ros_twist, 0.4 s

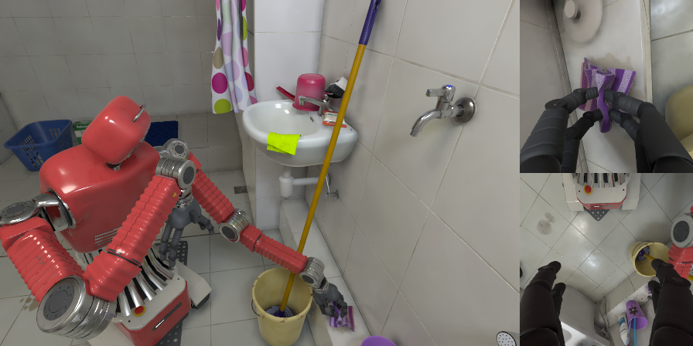R 471 19 690, 0 0 -100, 0 100 0, 126, tips 18 -74 147, 18 74 147, -18 74 147, -18 -74 147. L 830 373 252, 43 21 -88, -72 -50 -47, 3, tips 16 2 145, 18 -17 146, -18 -8 147, -18 10 145. Camera 980 -339 1284, -50 69 -52, 81 59 0

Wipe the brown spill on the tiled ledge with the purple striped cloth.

right_twist: {linear: {x: 0.000, y: 0.000, z: 0.000}, angular: {x: 0.00, y: 0.00, z: 0.00}}
right_gripper: {position: 0.126}
right_thumb: {thumb_x: 0.000, thumb_y: 0.000, thumb_z: 0.000}
right_index: {index_x: 0.000, index_y: 0.000, index_z: 0.000}
right_middle: {middle_x: 0.000, middle_y: 0.000, middle_z: 0.000}
right_ring: {ring_x: 0.000, ring_y: 0.000, ring_z: 0.000}
left_twist: {linear: {x: 0.013, y: 0.056, z: 0.004}, angular: {x: 0.11, y: -0.11, z: 0.02}}
left_gripper: {position: 0.000}
left_thumb: {thumb_x: 0.000, thumb_y: 0.000, thumb_z: 0.000}
left_index: {index_x: 0.000, index_y: 0.000, index_z: 0.000}
left_middle: {middle_x: 0.000, middle_y: 0.000, middle_z: 0.000}
left_ring: {ring_x: 0.000, ring_y: 0.000, ring_z: 0.000}
